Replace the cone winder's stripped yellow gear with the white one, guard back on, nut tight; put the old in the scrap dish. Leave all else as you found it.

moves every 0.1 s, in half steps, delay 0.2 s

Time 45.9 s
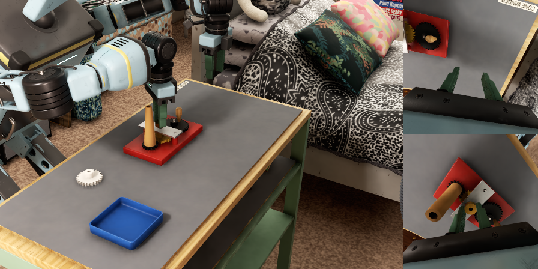C530 R476678572500600500457500590025e418632521 L513660616500600500550500586051e487621686

hold
R500498502500502500511
R500498502500510500500
R500500500500548500500
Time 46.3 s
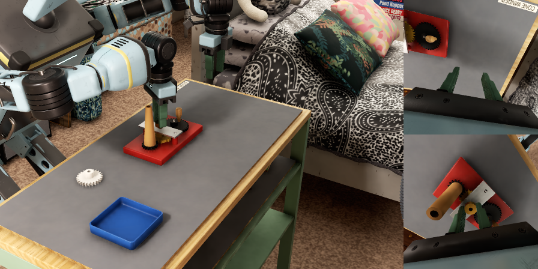C530 R476678572500600500455500589025e418632521 L513660616500600500550500586051e487621686

R500502498500590500500e498488498
R500502498500606500500
R500500500500610500500
R500500500500610500500
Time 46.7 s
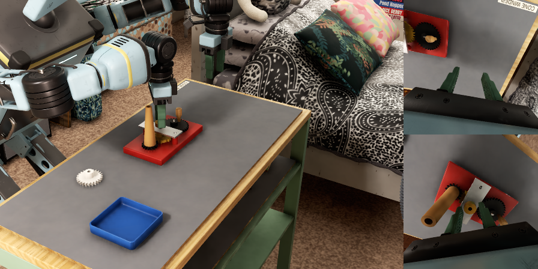C530 R476678573500600500489500599036e418631522 L513660616500600500550500586051e487621686

R500500500500610500500e496486501
R500500500500610500500
R500498500500610500500
R500498500500610500500
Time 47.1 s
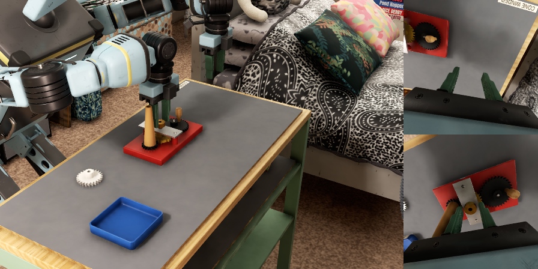C530 R476678573500600500566500575036e417629522 L513660616500600500550500586051e487621686

R500500500500608500500e497482503
R500500500500608500500
R500500500500610500500
R498502500500610500500
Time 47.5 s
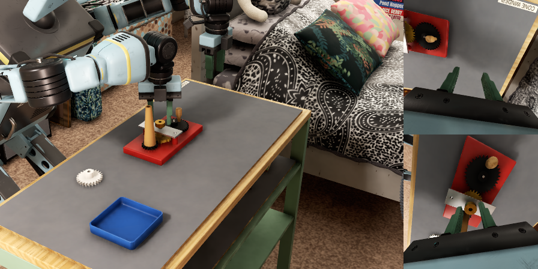C530 R476678573500600500600500501036e417626523 L513660616500600500550500586051e487621686

R500500500500610500500
R500500500500610500500e495478505
R500500500500610500500
R500498500498608500500
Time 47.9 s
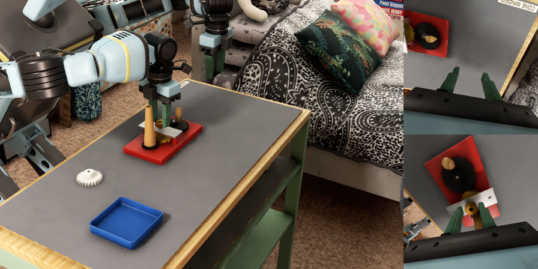C530 R476678573500600500568500426036e416623523 L513660616500600500550500586051e487621686

R500500500498608500500
R500500500500610500500
R500500500500610500500
R500500500500610500500
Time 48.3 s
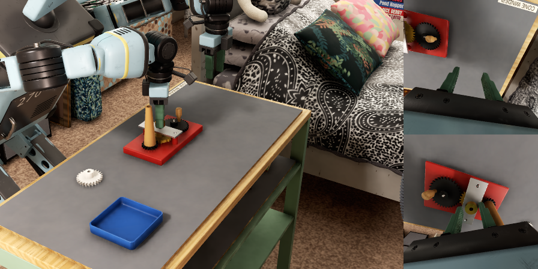C530 R476678573500600500491500400036e415618524 L513660616500600500550500586051e487621686

R500500500500610500500e494474511
R500500500498610500500
R500500500498608500500
R500500500500610500500
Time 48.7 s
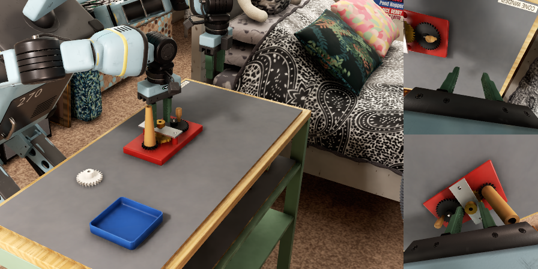C530 R476678573500600501420500440036e414614526 L513660616500600500550500586051e487621686

R500500498500602500500
R498500500500562500500
R500500500500522500500
R500500500
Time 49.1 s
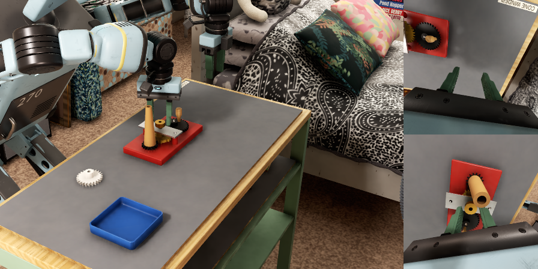C530 R476678573500600500401500517036e413609529 L513660616500600500550500586051e487621686

R500500500500500500464
hold
hold
hold
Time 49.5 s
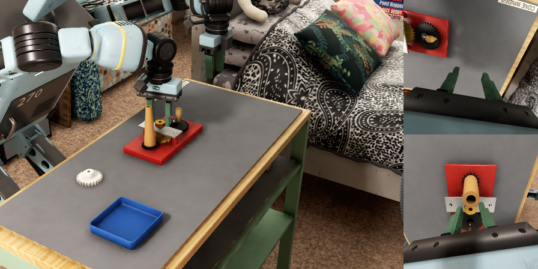C530 R476678573500600500404500527035e413608529 L513660616500600500550500586051e487621686

hold
hold
R500500500500452500500
R500500500500406500500
R500498500500392500500e504518489
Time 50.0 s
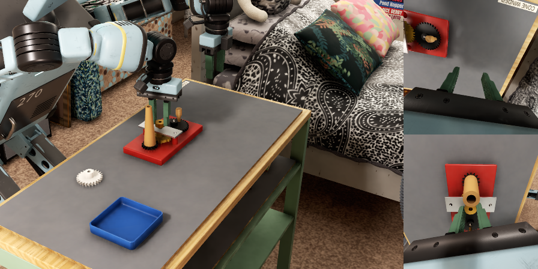C530 R476678573500600500404500527025e413608529 L513660616500600500550500586051e487621686

R500498500500390500500
R500498500500390500500
R500498500500390500500
R500498500500390500500
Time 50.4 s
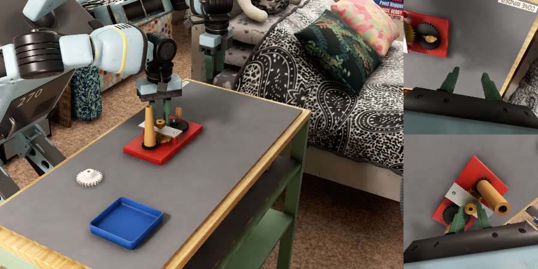C530 R476678573500600500412500452025e414613527 L513660616500600500550500586051e487621686

R500498500500390500500e502518491
R500498500502390500500
R502498502500390500500
R502496502500390500500e503514497
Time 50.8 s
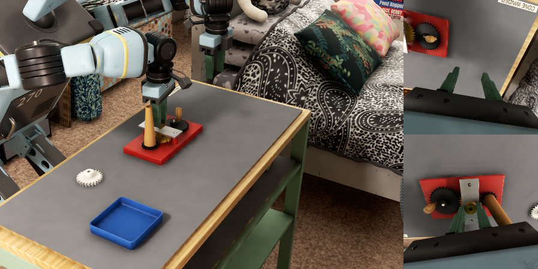C530 R476678572500600500476500403025e415618524 L513660616500600500550500586051e487621686

R502496502502390500500
R500496502502390500500
R500496502502390500500
R500496502502390500500e502508498
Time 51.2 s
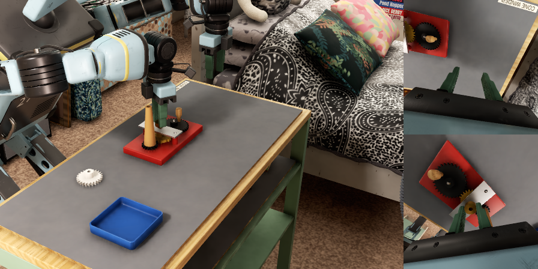C530 R476678572500600500557500418025e416622523 L513660616500600500550500586051e487621686

R500496502500390500500
R500496502500390502500
R500494502502390502500
R500494502500390500500
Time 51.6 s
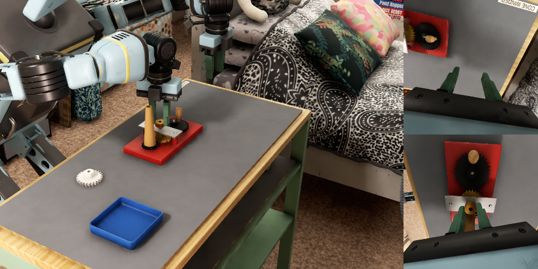C530 R476678572500600499599500487025e416625522 L513660616500600500550500586051e487621686

R500494502500390500500
R500494502500390502500e502508502
R500494502500390500500
R500494502500390500500
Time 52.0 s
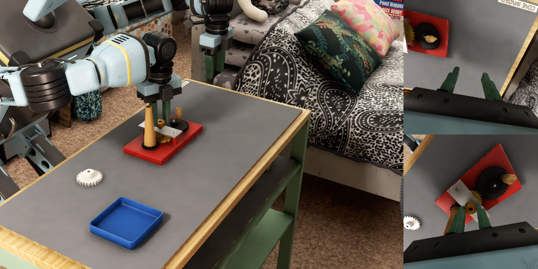C530 R476678572500600500576500565025e417629522 L514660616500600500550500586051e487621686

R500494502500390500500
R500494502500390500500e500502502
R498496500500398502500
R498502500500438502500
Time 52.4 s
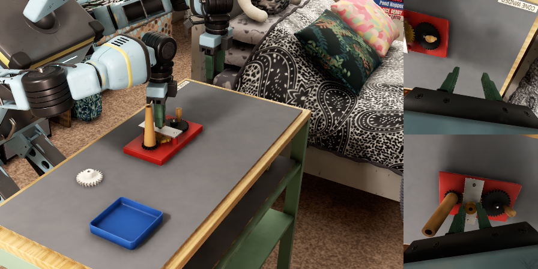C530 R476678572501600500502500600025e418631521 L513660616500600500550500586051e487621686

R500502500500478500500
hold
hold
R500482500500504500500
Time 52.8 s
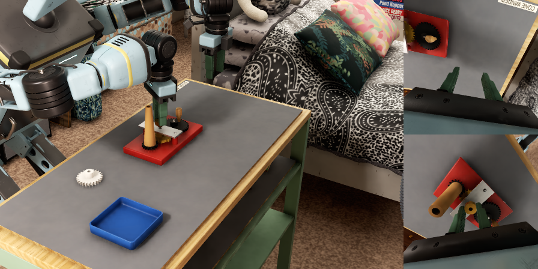C530 R476677573500600500455500589025e418632522 L513660616500600500550500586051e487621686

R500462500500510500500
R500438500500520500500
R500420498500530500500 L497500497
R496414489500534500500 L485506479
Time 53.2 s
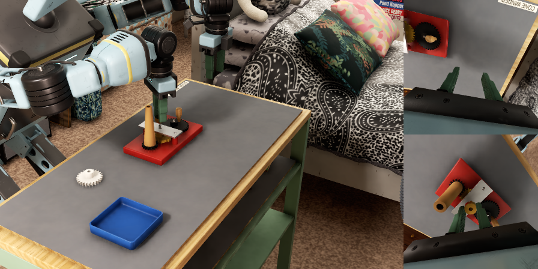C530 R476673573500600500458500591025e418629522 L513660616500600500550500586051e487621686

R491420475500534500500 L472512457
R485442450500534500500 L459518433
R479466431500536500500e463476459 L452522418
R473498422500536500500e458492446 L449524413500498500500
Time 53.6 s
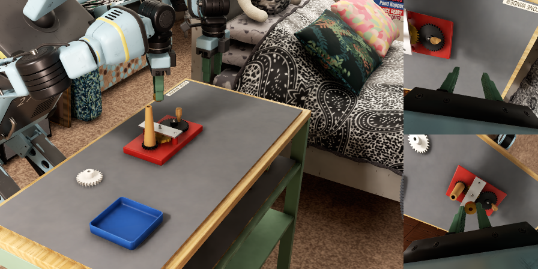C530 R475656570500600500481500598025e416620524 L510661611500600500550500586051e488621683

R473522420500534500500e459514439 L446526411500498500500
R473538422500534502500e459522441 L447526413
R476544425500534502500e458526446 L449524413
R477552431500534500500 L449524415
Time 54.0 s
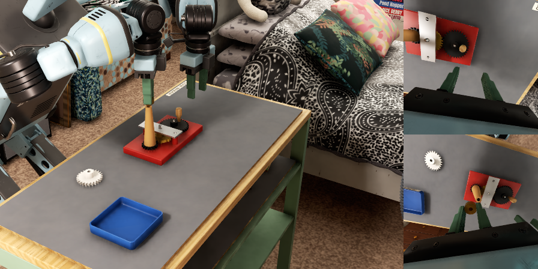C530 R470654554500600500508500600025e407619512 L499667592500600500550500587051e488621667

R478556433498534500500 L450522421e480500425
R479558439500534500500 L462516438e482500443
R480564445500536500500 L475510458
R484572452500536500500 L488506480
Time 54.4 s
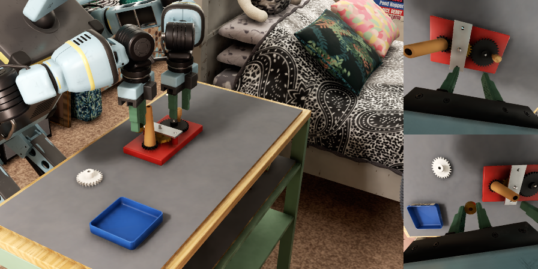C530 R465665538500600500534500594025e398625501 L488672573500600501550500587051e485622650

R488576462500534500500
R491574477500528500500
R496568489500522500500
R499552496500512500500 L500500500
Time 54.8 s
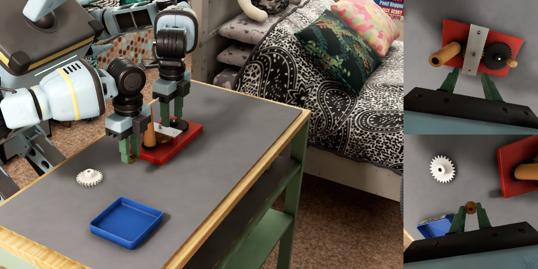C530 R461680527500600500558500582025e391633494 L485673568500600500550500587051e483623644

R500534500500504500500e498506498
R500516500
hold
hold
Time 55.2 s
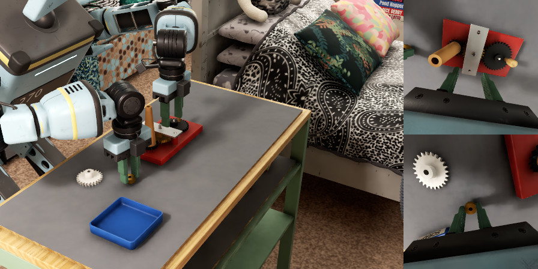C530 R461692525500600500566500575025e390638493 L485673568500600500550500587051e483623644

hold
R500500500500500500511 L502524498500498500500
L501548496
L499554496
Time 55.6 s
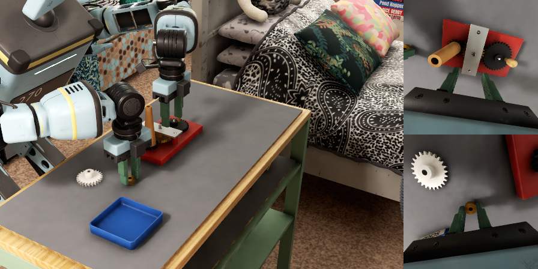C530 R461693525500600500566500575025e390638493 L485674568500600500550500587051e483623644

L500542498
L500524500
R500496500 L500508502500500500460
R500478500500504500500 L500500500500500500460
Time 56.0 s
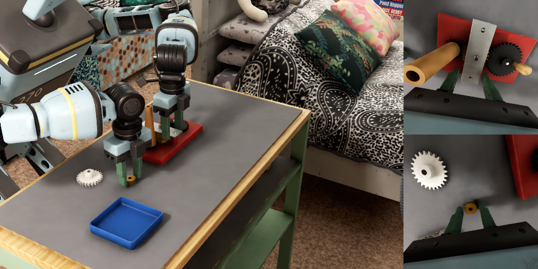C530 R461693525500600500566500575036e390638493 L485684567500600500549500587051e484628644

R500460500500512500500 L500498500500500500460
R500448500500520500500 L500498500500500500490
R500444500500528500500 L500498500500500500490
R500442500500532500500 L500500500500500500490
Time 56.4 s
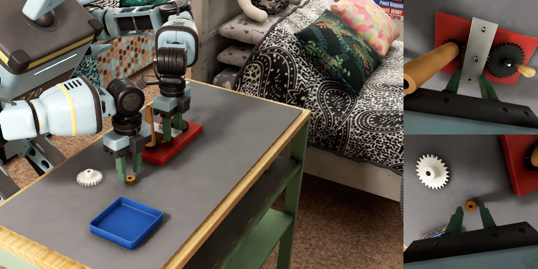C530 R461688525500600500569500572036e390636493 L485685567500600500549500587039e484628644

R500446500500530500500
R500452500500526500500
R500464500500520500500
R500480500500512500500
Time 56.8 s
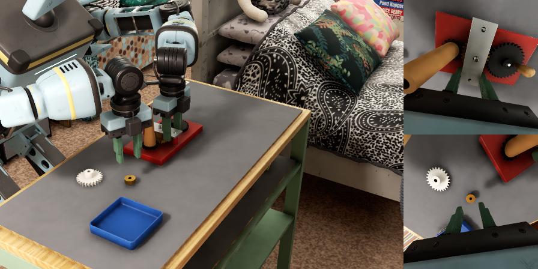C530 R461676525500600500584500555036e390630494 L485685567500600500549500587039e484628644

hold
hold
hold
L500486500
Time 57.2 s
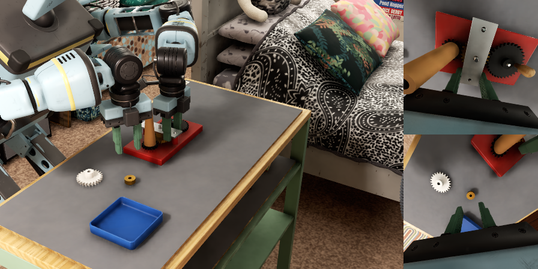C530 R461671525500600500589500546036e390628494 L485685567500600500549500587039e484628644

R501498504500500500496 L500470500
R507488521500502500500 L500452502
R515474542500506500500 L504442507
R521462563500510500500 L522446534
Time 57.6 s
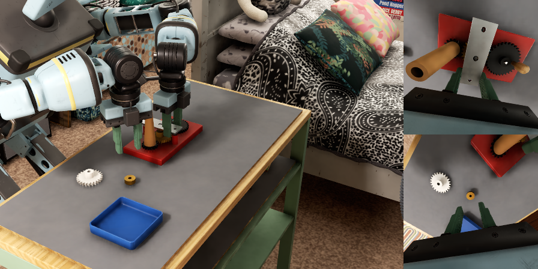C530 R461670526500600500589500546036e390628495 L485680567500600500549500587039e484627644

R525454579500512500500e544464546 L536460562
R528452586498512500500e548460555 L546478580e518488576
R530450586498512500500e550464561 L546492584e517496578
R530452586500512500500e547466566 L546498584e515502581
